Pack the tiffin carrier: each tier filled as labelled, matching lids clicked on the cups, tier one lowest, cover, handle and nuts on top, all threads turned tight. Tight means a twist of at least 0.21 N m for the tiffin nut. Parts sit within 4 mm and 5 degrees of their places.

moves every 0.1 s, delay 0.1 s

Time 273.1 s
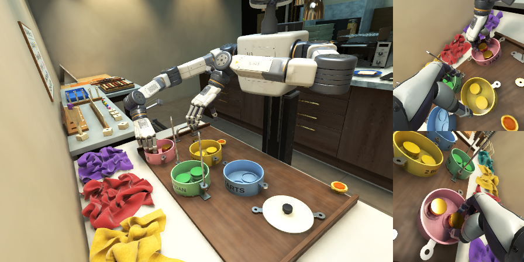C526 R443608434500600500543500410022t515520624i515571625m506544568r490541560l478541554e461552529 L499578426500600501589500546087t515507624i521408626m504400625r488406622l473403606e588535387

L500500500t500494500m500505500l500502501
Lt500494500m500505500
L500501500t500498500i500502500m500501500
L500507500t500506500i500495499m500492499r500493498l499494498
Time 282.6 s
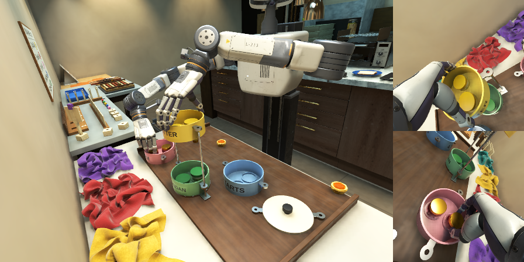C526 R443608434500600500543500410022t515520624i515571625m506544568r490541560l478541554e461553529 L484557386501600498583500556096t515523618i521385619m504386621r487390620l472397603e585526389

L500503501
L501505500
L500507500
L500507500
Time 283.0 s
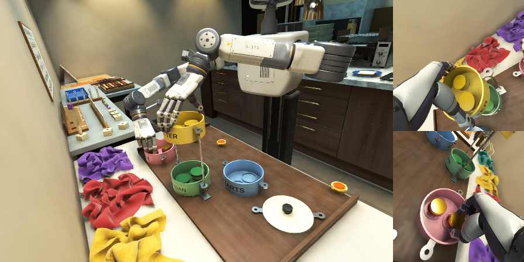C526 R443608434500600500543500410022t515520624i515571625m506544568r490541560l478541554e461553529 L484559387500600499583501556096t515523618i521385619m504386621r487390620l472397603e585527388

L500504500
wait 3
L500500500
hold
L500501500
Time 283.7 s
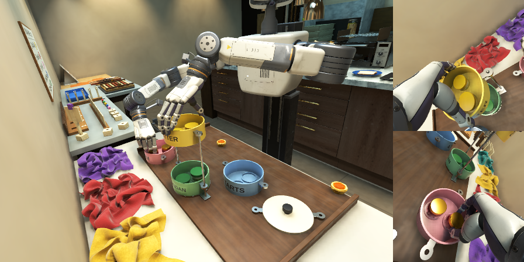C526 R443608434500600500543500410022t515520624i515571625m506544568r490541560l478541554e461553529 L484561386500600499583501556096t515523618i521385619m504386621r487390620l472396603e586528388

L500503501e500497500
L500504501
L500504500
L500503500
